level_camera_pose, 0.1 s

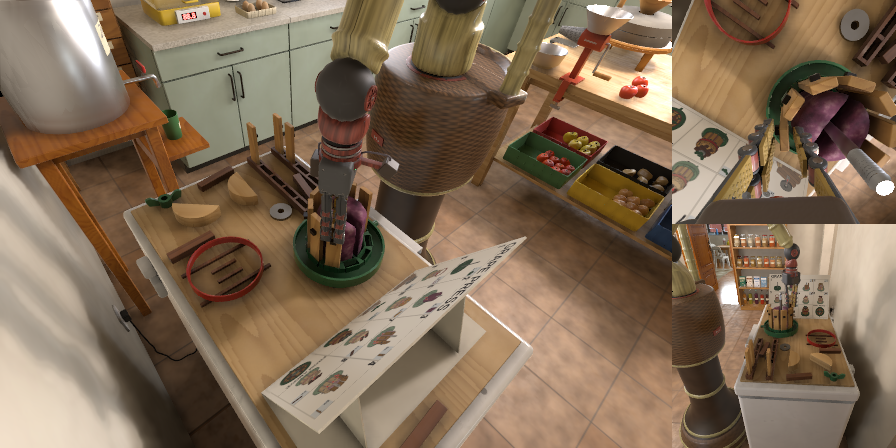R 29 503 458, 1 100 -1, 23 1 97, 26. Base. Camera 674, 4 73 68, 100 -6 0
R507626365501600499523501597026 B500500500

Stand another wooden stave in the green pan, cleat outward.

R507622364501600499523501597026
